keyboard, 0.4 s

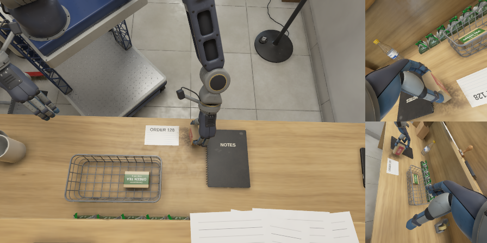R -342 546 240, 0 100 0, 70 0 -72, 81, tips 13 -10 103, 18 89 104, 3 90 105, -11 90 102. L 72 720 193, -25 97 -5, -22 0 98, 50, tips 13 2 105, 20 -61 105, 5 -61 105, -9 -36 47. Camera 1571, 4 95 32, 100 -4 0

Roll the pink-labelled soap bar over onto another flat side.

L> a11 f5 w6 e12 x15
